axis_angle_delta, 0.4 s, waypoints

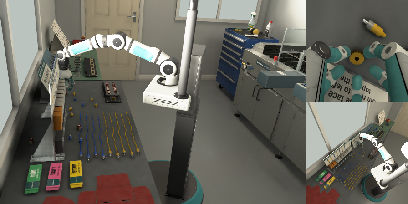R 773 54 46, -1 0 -100, -12 99 0, 44, tips 0 -30 147, 28 -9 147, 18 24 146, -18 24 147, -29 -9 147. Base. Camera -221 1751 883, 19 -89 -42, -97 -24 8

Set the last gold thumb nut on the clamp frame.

position: 0.0 0.0 -2.0; rotation: 0.75 -0.65 -0.07 0.6; gripper: 3.1; thumb: 0.0 0.5 0.0; index: -0.6 0.2 0.0; middle: -0.5 -0.7 0.0; ring: 0.5 -0.7 0.0; little: 0.8 0.3 0.0
base: 0.0 0.0 0.0
